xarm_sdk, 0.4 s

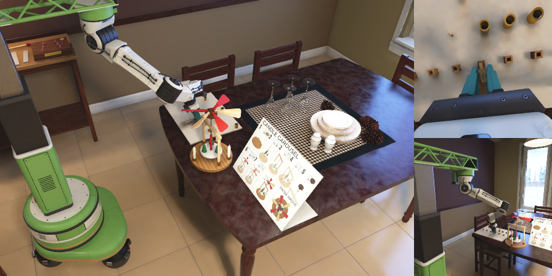R 764 -53 36, 33 -2 -94, -5 -100 0, 21. Base. Camera 30 -1498 1264, 37 67 -65, 88 -48 0
arm.set_servo_cartesian([764.2, -53.0, 35.9, 179.9, -19.2, -2.9])
arm.set_gripper_position(188)
base.move(0.0, 0.0, 0.0)

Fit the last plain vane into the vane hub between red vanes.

arm.set_servo_cartesian([764.3, -52.8, 36.7, 179.9, -19.3, -2.9])
arm.set_gripper_position(0)
base.move(0.1, -0.1, 0.0)
